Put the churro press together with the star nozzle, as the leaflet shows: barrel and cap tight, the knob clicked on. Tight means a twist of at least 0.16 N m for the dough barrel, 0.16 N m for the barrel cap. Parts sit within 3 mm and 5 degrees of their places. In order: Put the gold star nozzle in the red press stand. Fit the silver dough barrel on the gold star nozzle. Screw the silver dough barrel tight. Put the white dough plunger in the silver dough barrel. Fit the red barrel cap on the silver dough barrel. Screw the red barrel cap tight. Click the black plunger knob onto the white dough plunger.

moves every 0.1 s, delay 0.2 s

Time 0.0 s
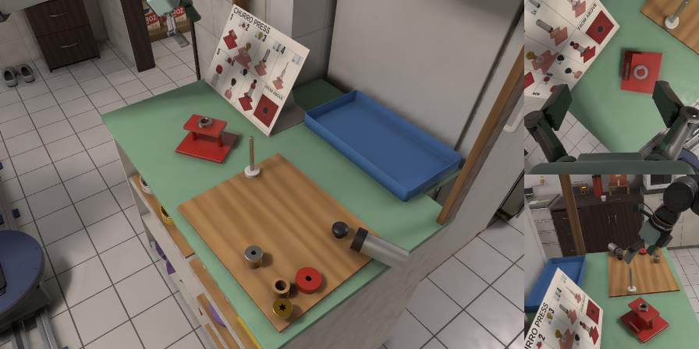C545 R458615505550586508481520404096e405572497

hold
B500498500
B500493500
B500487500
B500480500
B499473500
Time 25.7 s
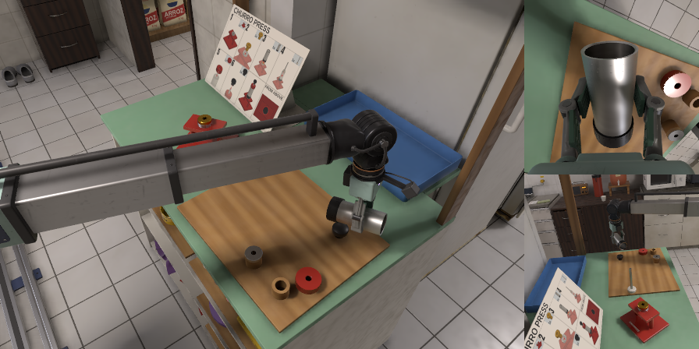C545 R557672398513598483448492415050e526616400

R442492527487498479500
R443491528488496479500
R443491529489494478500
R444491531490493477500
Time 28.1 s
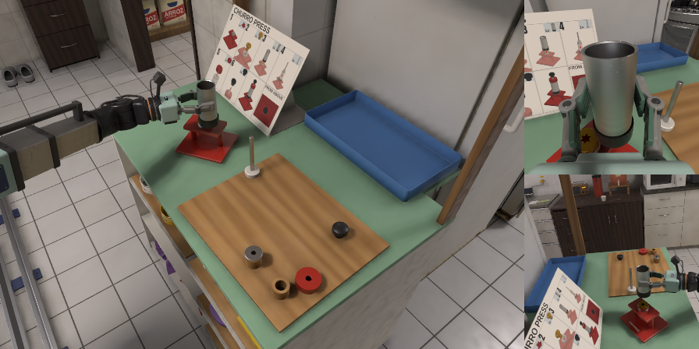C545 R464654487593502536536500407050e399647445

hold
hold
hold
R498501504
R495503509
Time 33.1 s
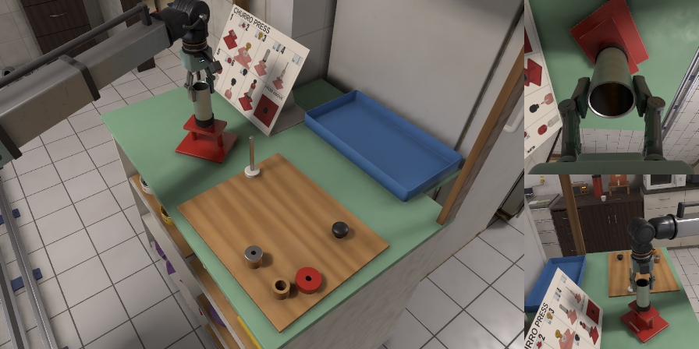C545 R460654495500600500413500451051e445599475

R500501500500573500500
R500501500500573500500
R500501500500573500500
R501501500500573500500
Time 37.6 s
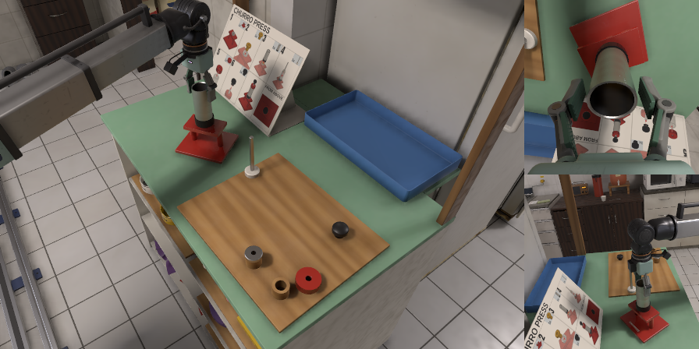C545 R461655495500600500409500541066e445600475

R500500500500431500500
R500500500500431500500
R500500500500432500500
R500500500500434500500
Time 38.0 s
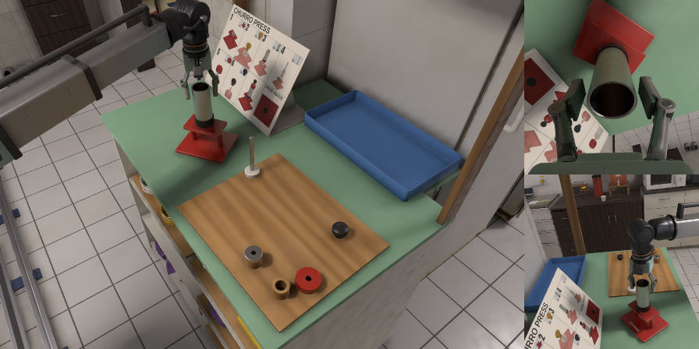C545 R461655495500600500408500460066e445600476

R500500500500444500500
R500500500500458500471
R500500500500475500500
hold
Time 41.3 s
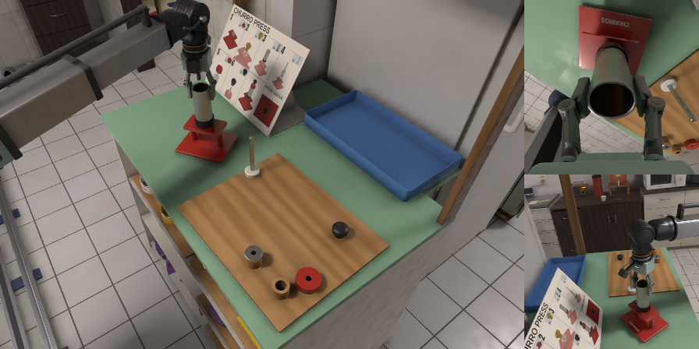C545 R460655495500600500597500476051e445600476

hold
hold
R500500500500500500515
hold
hold
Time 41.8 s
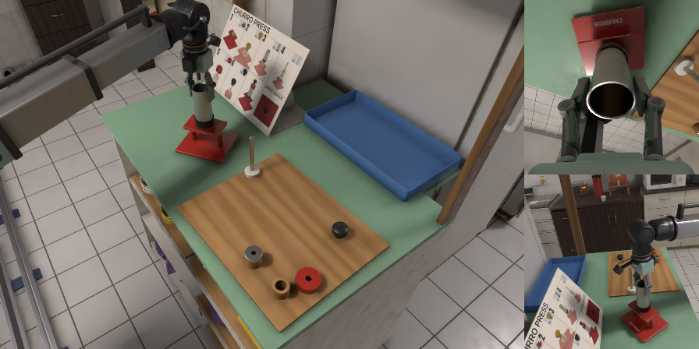C545 R460655495500600500590500457051e445600476

hold
R500500500500496500500
R500500500500477500500
R500500500500455500500
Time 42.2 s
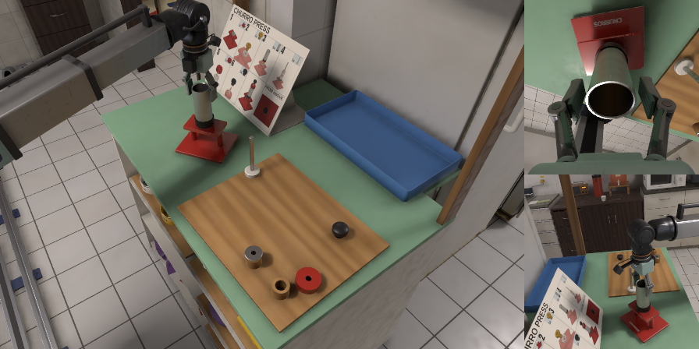C545 R461655495500600500590500457067e445600476

R500500500500439500500
R500500500500433500500
R500500500500431500500
R500500500500431500500
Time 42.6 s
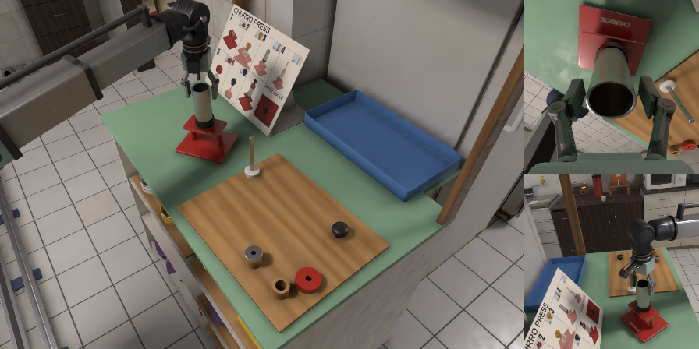C545 R460655495500600500600500509067e445600475

R500500500500431500500
R500500500500431500500
R500500500500431500500
R500500500499432500500
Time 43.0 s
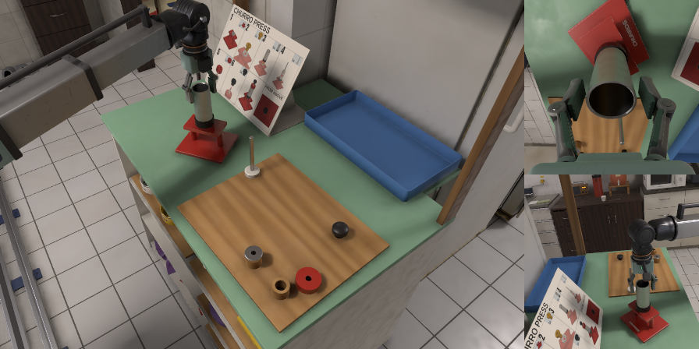C545 R460655495500600500560500580067e445600475

R500500500499432500500
R500500500500431500500
R500500500500431500500
R500500500500431500500
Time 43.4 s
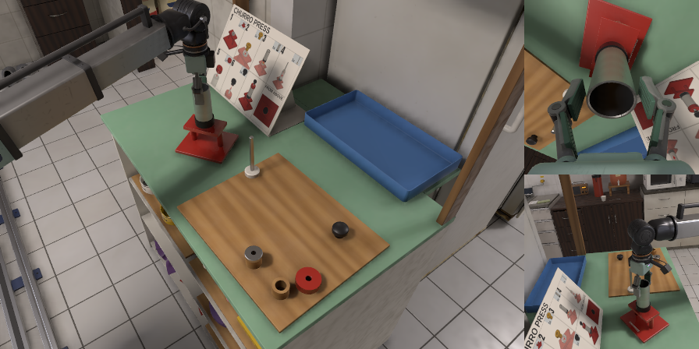C545 R461655495500600500480500598067e445600476

R500500500500431500500
R500500500500431500500
R500500500500432500500
R500500500500432500500
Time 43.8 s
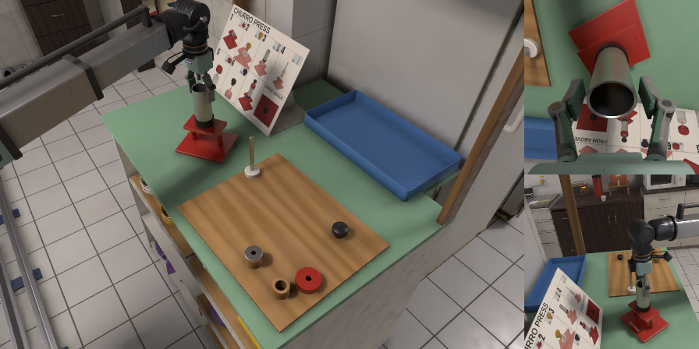C545 R461655495500600500414500550067e445600475

R500500500500431500500
R500500500500431500500
R500500500500431500500
R500500500500434500500
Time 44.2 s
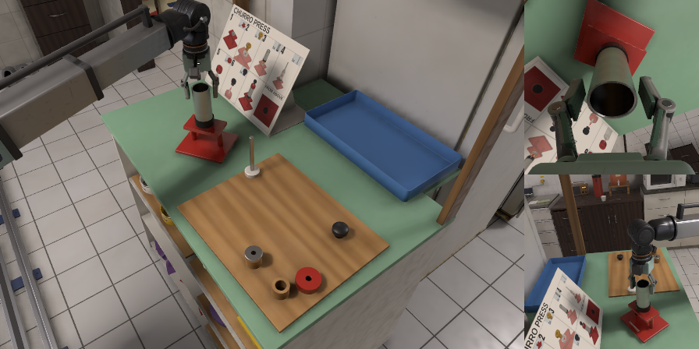C545 R461655495500600500405500469067e445600475

R500500500500444500500
R500500500500458500470
R500500500500476499500
R500500500500489499500
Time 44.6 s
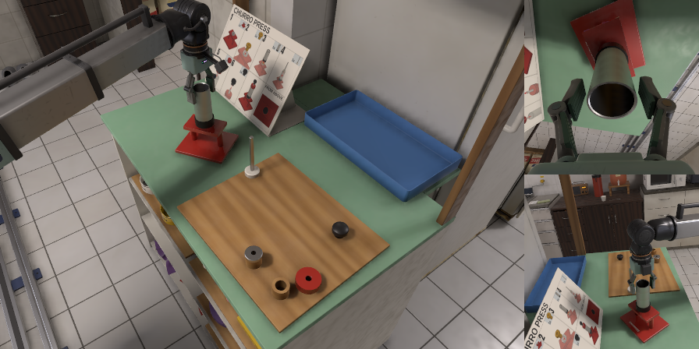C545 R461655495500600500452500412067e445600476

hold
hold
hold
R500500500500504500500
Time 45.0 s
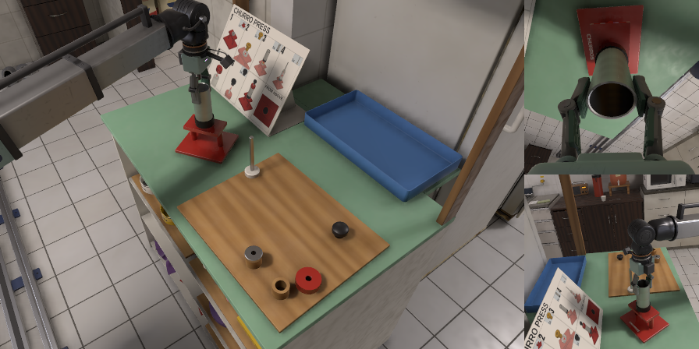C545 R461655495500600500465500406051e445600475

R500500500500524500500
R500500500500548500500
R500500500500564500500
R500500501500570500500
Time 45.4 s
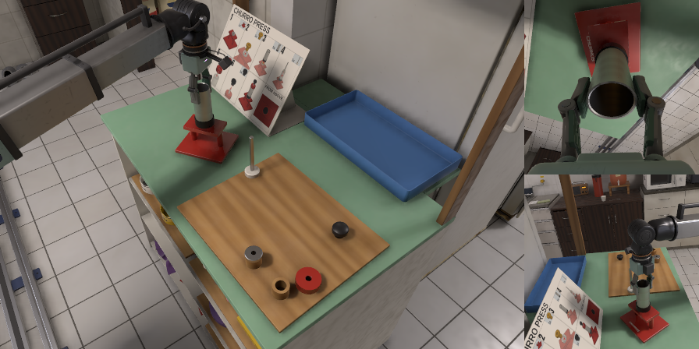C545 R461655495500600500443500418051e445600475

R500500501501571500500
R500500501501572500500
R500500501501572500500
R500500501500572500500
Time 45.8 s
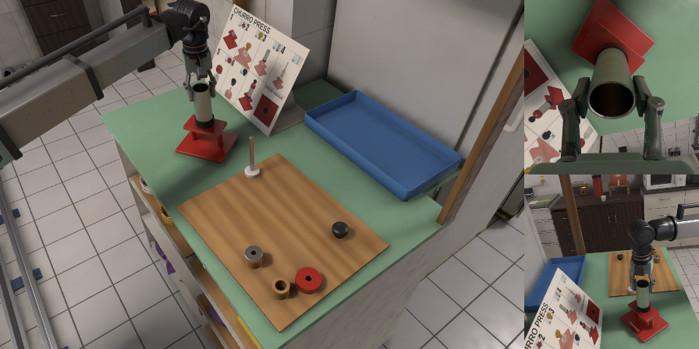C545 R460655495500600500401500489051e445601475

R500500501500571500500
R501500501500571500500
R501500501500571500500
R501501501500572500500
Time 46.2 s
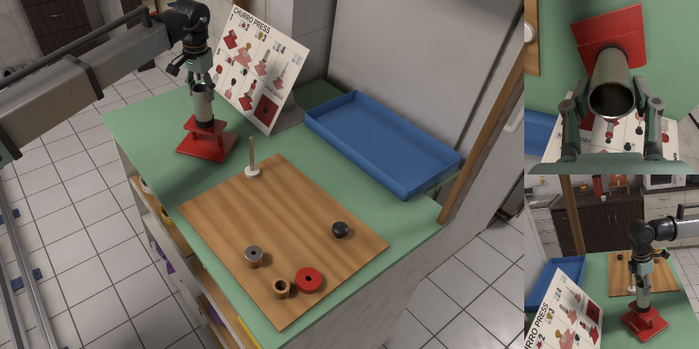C545 R460655495500600500428500569051e445601476

R501501501500572500500
R501501500500572499500
R501501500500572499500
R501501500500572499500
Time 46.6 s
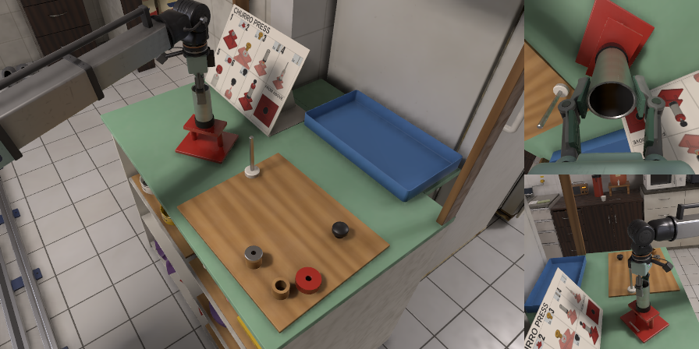C545 R460656495500600500507500600051e445601476

R501501500500572500500
R501500500500571500500
R501500500500571500500
R501500500500571500500
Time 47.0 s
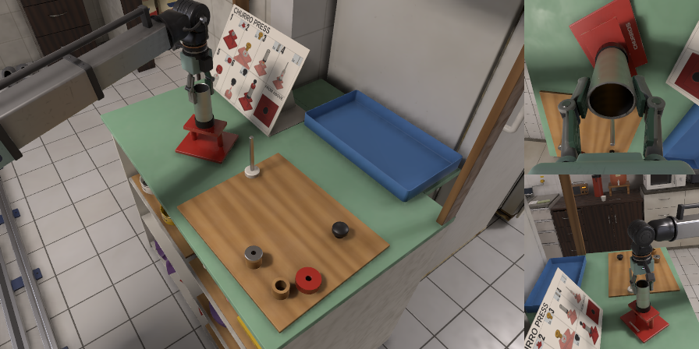C545 R460656495500600500581500559051e445601476

R500500500500572500500
R500500500500568500500
R500500500500548500500
hold
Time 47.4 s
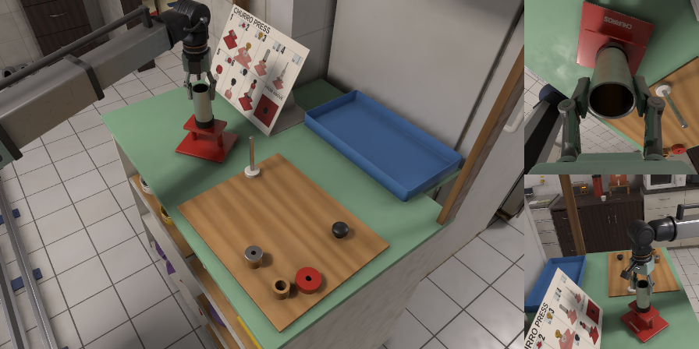C545 R460656495500600500597500476051e445601476

hold
hold
hold
R500500500500500500515
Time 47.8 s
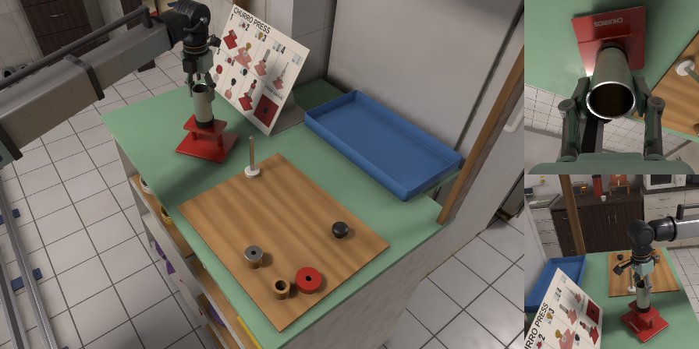C545 R460656495500600500590500457051e445601476

hold
hold
hold
R500500500500496500500
R500500500500476500500
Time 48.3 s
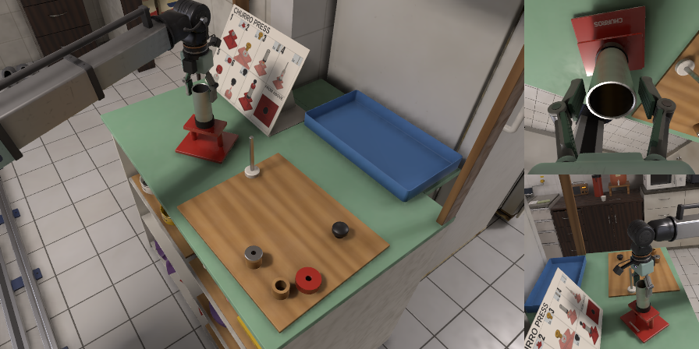C545 R460656495500600500590500457066e445601476

R500500500500453500500
R500500500500436500500
R500500500500430500500
R500500500500429500500
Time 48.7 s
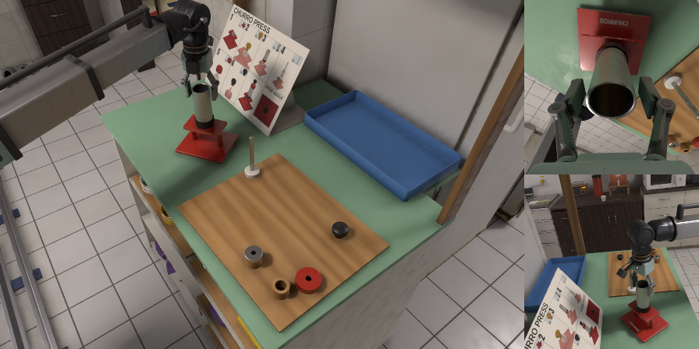C545 R460656495500600500600500501066e445601476

R500500500500429500500
R500500500500428500500
R500500500500428500500
R500500500500428500500
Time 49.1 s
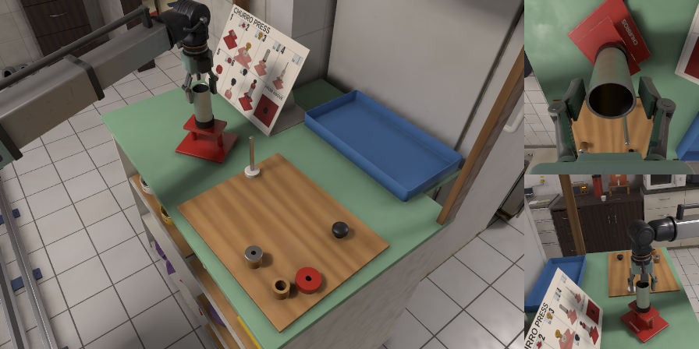C545 R460656495500600500564500577066e445601476

R500500500500429500500
R500500500500429500500
R500500500500428500500
R500500500500428500500
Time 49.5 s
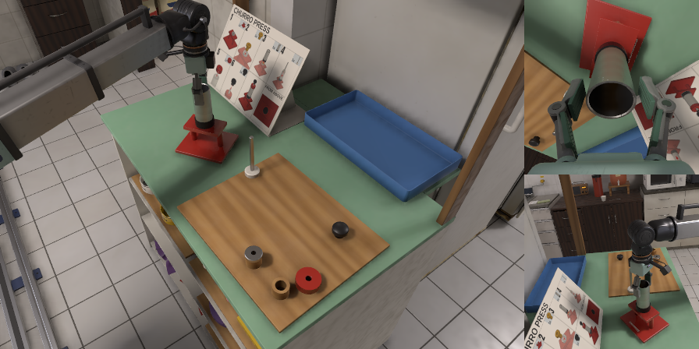C545 R460656495500600500482500598066e445601476

R500500500500428500500
R500500500500429500500
R500500500500429500500
R500500500500429500500
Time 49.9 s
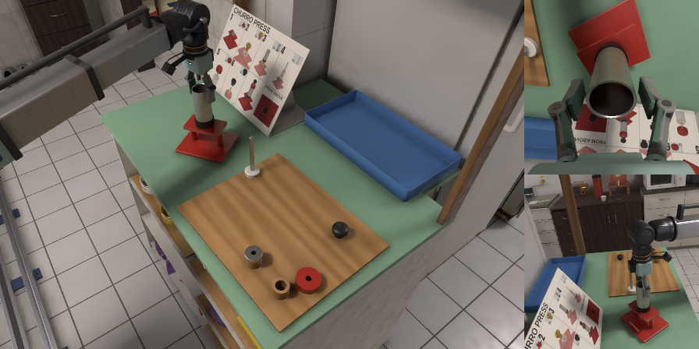C545 R460656495500600500413500549066e445601475

R500500500500428500500
R500500500500428500500
R500500500500428500500
R500500500500429499500
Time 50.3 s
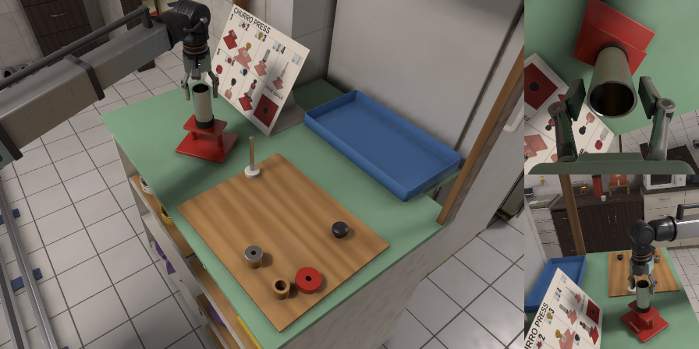C545 R460656495500600500406500465066e445601475

R500500500500431499500
R500500500500442500500
R500500500500456500471
R500500500500474500500
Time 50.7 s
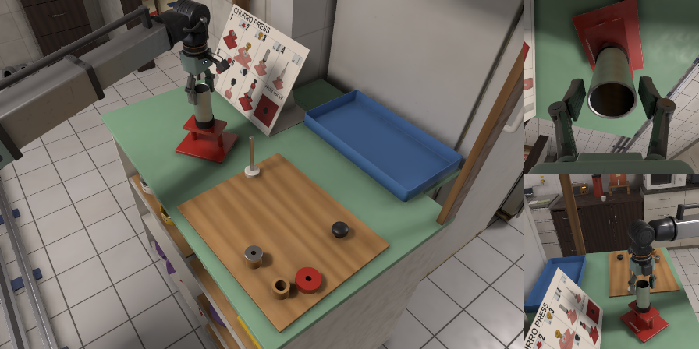C545 R460656495500600500463500407066e445601475

hold
R500500500
hold
hold
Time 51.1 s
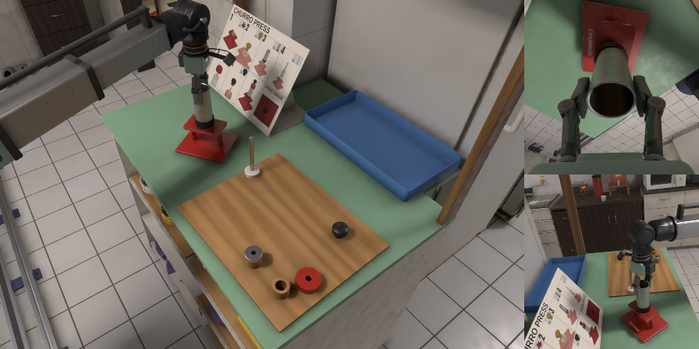C545 R460656495500600500485500401052e445601475

R500500500500504500500
R500500500500524500500
R500500500500546500500
R500501500500562500500
R500501501500567500500
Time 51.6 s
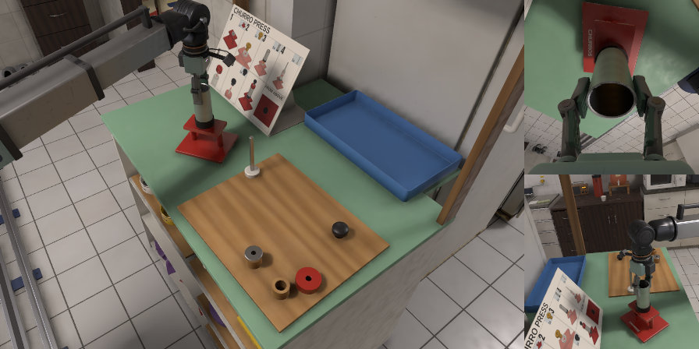C545 R460656495500600500470500405051e445601475

R500501501500569500500
R500501501500569500500
R500501501500569500500
R500501500500569500500
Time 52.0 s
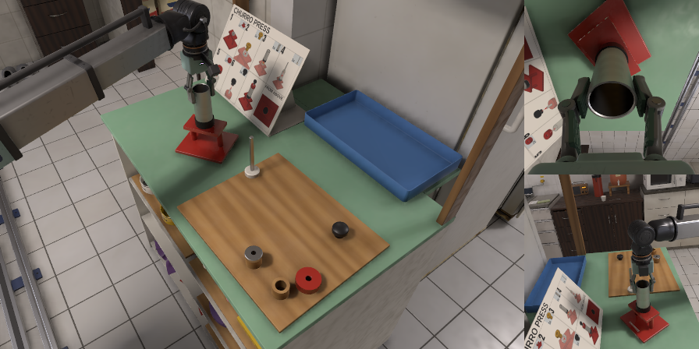C545 R460656495500600500410500457051e445601476

R501501501500569500500
R501501501500570500500
R501501501500570500500
R500501501500569500500
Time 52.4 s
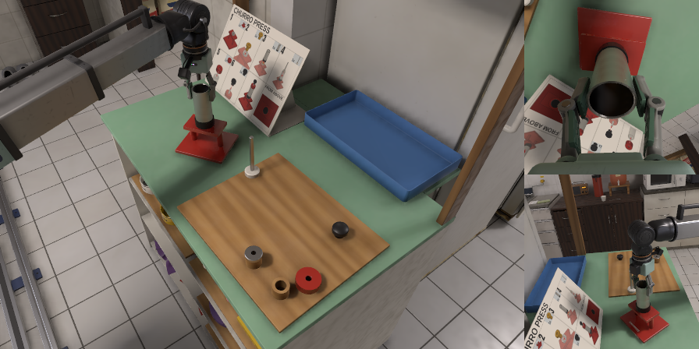C545 R460656495500600500408500538051e445601476

R500501501500569500500
R501501501500569500500
R501501500500569500500
R501501500500569500500
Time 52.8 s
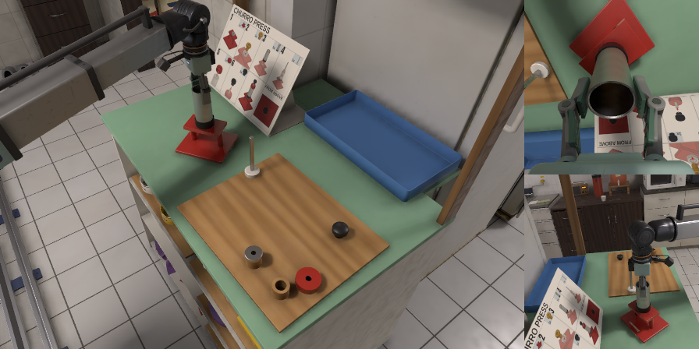C545 R460656495500600500468500595051e445601476

R501501500500570500500
R500501500500570500500
R500501500500569500500
R500501500500568500500
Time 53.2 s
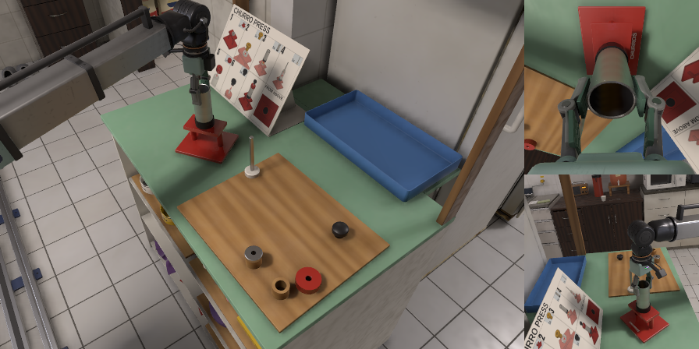C545 R460656495500600500540500592051e445601476

R500501500500562500500
R500500500500555500500
R500500500500545500500
R500500500500537500500
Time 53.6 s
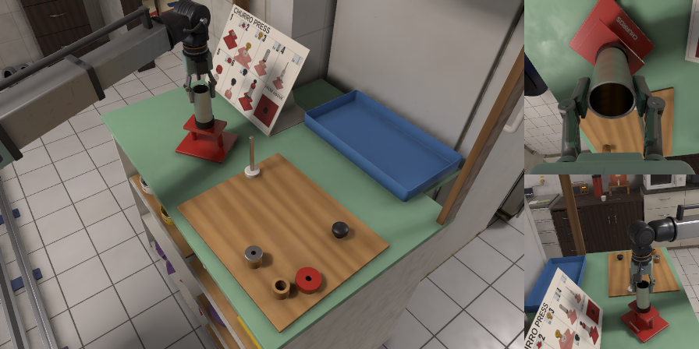C545 R460656495500600500597500526051e445601475

R501500500500528500500
R500500500500522500500
R500500500500514500500
hold
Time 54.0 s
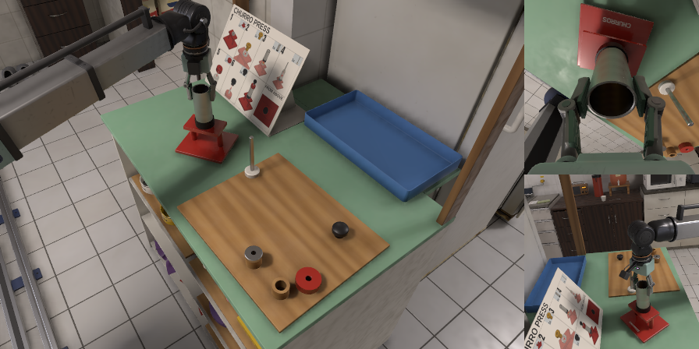C545 R460656495500600500599500488052e445601475

R500500500500503500500
hold
hold
R500500500500501500521
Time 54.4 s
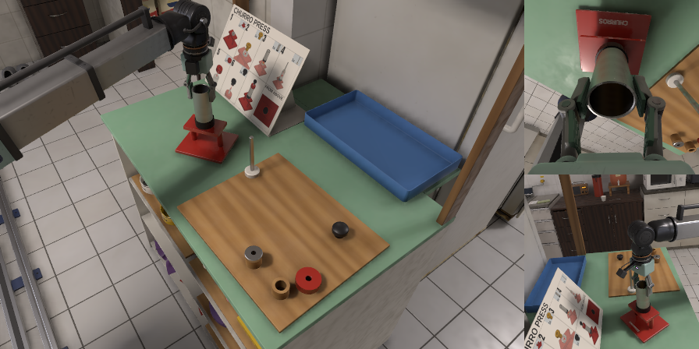C545 R460656495500600500597500476051e445601475

hold
hold
hold
hold
